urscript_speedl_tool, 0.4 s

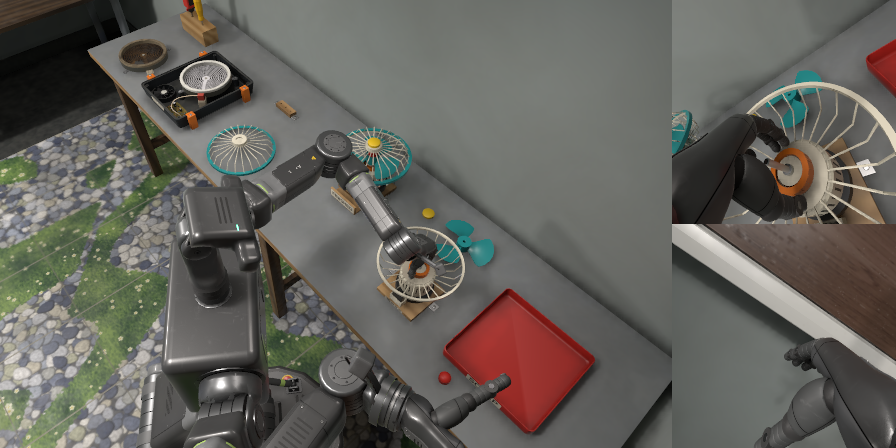R 225 620 160, 98 -12 16, 16 -2 -99, 96, tips 15 -12 123, 21 106 124, 4 106 125, -13 107 122, -28 104 102. L 245 1171 737, 0 100 -1, -63 -1 -77, 64, tips 15 -7 124, 24 -86 125, 6 -86 126, -10 -40 66, -21 -39 59. Base. Camera 1298, 1 80 60, 100 -1 0

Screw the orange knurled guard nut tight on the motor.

speedl(in_tool([-0.001, 0.002, 0.002, 0.00, 0.00, 0.00]), a=5) # right
rq_move(0) # right
set_thumb([0.000, 0.000, 0.000]) # right
set_index([0.000, 0.000, 0.000]) # right
set_middle([0.000, 0.000, 0.000]) # right
set_ring([0.000, 0.000, 0.000]) # right
set_little([0.000, 0.000, 0.000]) # right
speedl(in_tool([0.000, 0.000, 0.001, 0.00, 0.02, -2.01]), a=5) # left
rq_move(110) # left
set_thumb([0.000, -0.013, 0.000]) # left
set_index([0.000, 0.012, 0.000]) # left
set_middle([0.000, 0.012, 0.000]) # left
set_ring([0.000, 0.000, 0.000]) # left
set_little([0.000, 0.000, 0.000]) # left
set_base([0.000, 0.000, 0.000])
